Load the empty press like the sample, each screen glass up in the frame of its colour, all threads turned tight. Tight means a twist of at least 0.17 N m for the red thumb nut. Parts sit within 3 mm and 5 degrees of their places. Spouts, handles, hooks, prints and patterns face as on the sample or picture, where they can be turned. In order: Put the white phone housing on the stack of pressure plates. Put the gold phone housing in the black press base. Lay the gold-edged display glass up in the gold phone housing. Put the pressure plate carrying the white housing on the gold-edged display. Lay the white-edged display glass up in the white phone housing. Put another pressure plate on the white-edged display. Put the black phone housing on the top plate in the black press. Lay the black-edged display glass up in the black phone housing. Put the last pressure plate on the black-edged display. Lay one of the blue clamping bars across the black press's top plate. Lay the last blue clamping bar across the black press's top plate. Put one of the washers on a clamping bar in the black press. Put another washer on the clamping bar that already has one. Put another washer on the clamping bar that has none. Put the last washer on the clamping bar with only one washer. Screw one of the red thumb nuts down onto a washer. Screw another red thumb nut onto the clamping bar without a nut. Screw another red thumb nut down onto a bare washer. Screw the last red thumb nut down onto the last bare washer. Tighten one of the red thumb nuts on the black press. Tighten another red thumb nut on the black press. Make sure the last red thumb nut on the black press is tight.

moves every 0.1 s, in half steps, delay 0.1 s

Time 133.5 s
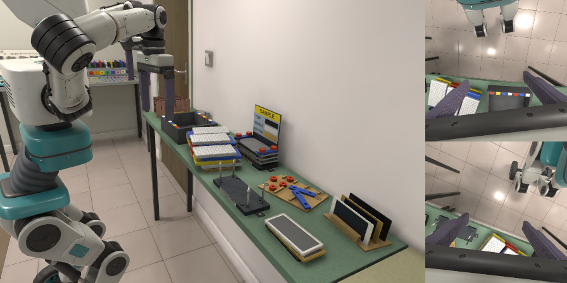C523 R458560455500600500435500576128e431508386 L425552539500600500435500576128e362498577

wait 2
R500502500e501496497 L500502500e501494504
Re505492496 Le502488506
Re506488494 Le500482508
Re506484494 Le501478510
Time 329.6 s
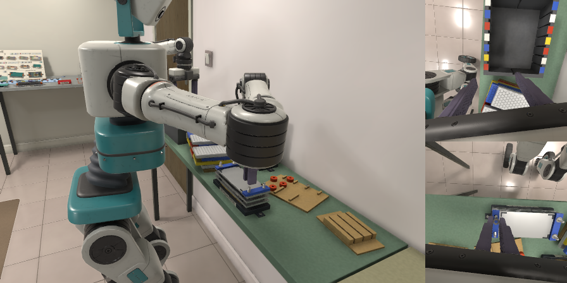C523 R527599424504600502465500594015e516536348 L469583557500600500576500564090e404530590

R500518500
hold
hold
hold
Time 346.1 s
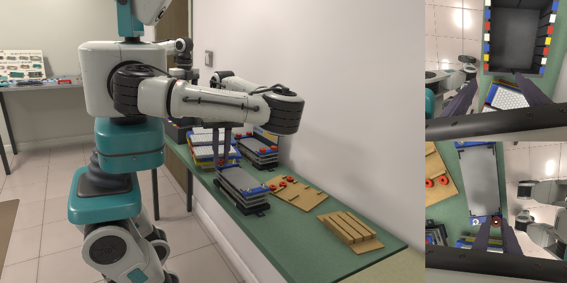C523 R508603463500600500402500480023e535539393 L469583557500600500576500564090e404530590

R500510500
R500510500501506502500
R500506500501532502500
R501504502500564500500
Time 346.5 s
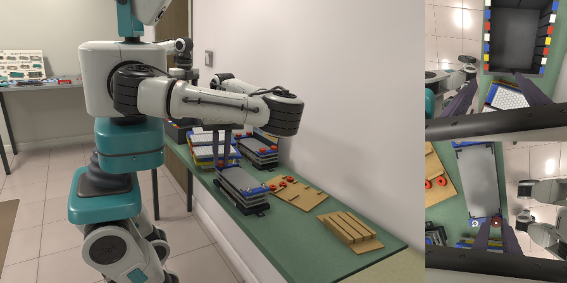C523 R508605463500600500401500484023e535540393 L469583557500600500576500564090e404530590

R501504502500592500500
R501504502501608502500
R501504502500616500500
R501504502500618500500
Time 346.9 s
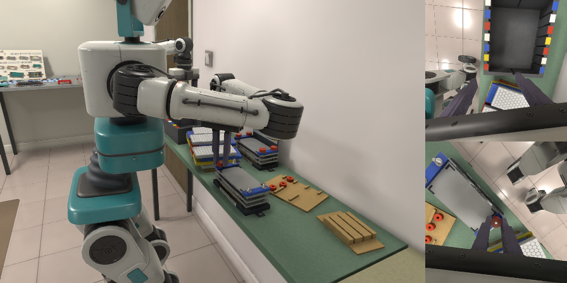C523 R508605463500600500414500551023e535542393 L469583557500600500576500564090e404530590

R501504502500618500500
R501504502500618500500
R501504502500620500500
R501504502500620500500
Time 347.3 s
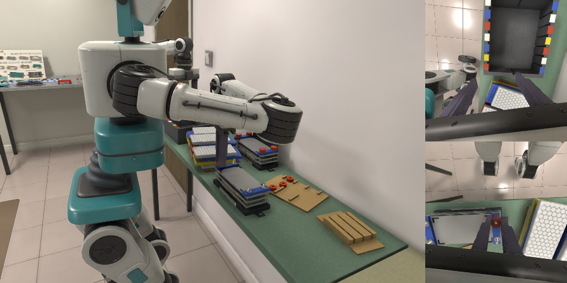C523 R508605463500600500485500599023e535544393 L469583557500600500576500564090e404530590

R501504502500618500500
R501504502500618500500
R501504502500618500500
R501504502500618500500e499504503
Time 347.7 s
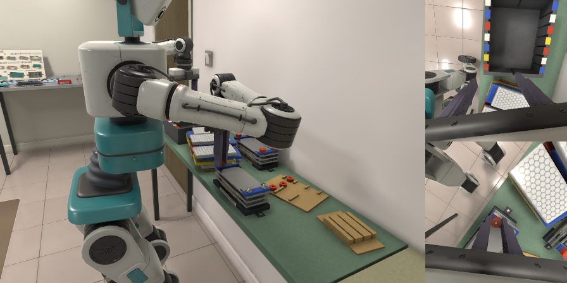C523 R508605463500600500566500575023e534547393 L469583557500600500576500564090e404530590

R501504502500620500500
R501504502500620500500
R500504500500618500500
R500504500500618500500
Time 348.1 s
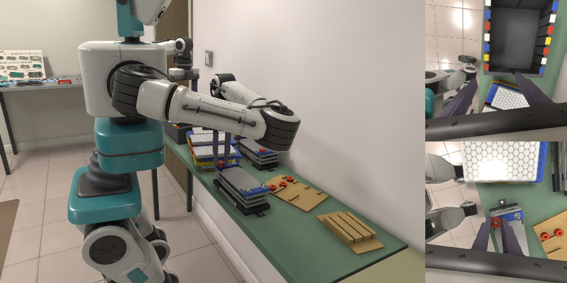C523 R508605463500600500600500496023e534548393 L469583557500600500576500564090e404530590

R500504500500618500500e501492502
R500504500500618500500
R500504500500620500500
R500504500500620500500
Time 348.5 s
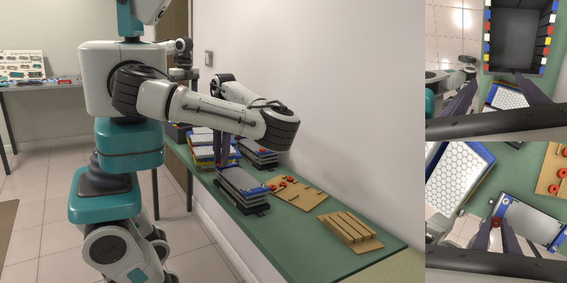C523 R508605463500600500561500421023e534548393 L469583557500600500576500564090e404530590

R500504500500618500500e497512503
R500504500498618501500e503486503
R500504500498618501500
R500504500498616501510e501498502
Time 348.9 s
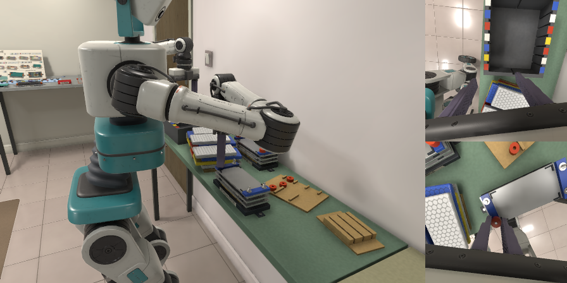C523 R508605463500600500478500402023e534549393 L469583557500600500576500564090e404530590

R500504500498602501508
R500504500500580500500
R500504500498542501500
R500500500498502501500
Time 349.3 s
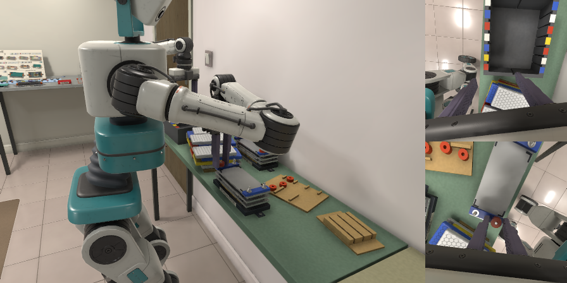C523 R508605463500600500422500437031e534549393 L469583557500600500576500564090e404530590

R500498500500464500500
R500500500500434500500
R500500500500408500500
R500500500500392500500
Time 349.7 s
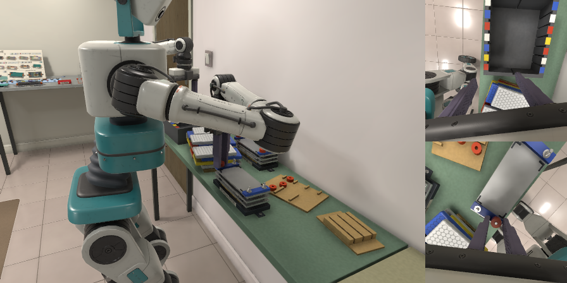C523 R508605463500600500447500415031e534549393 L469583557500600500576500564090e404530590

R500500500500386500500
R500500500500384500500
R500500500500384500500
R500500500501384502500
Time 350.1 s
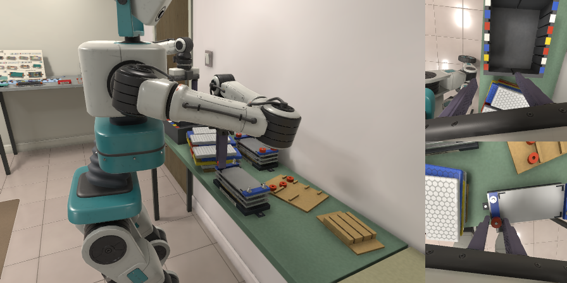C523 R508605463500600500529500404031e534546393 L469583557500600500576500564090e404530590

R500500500501384502500
R500500500500384500500
R500500500500384500500
R500500500500384500500e503482501
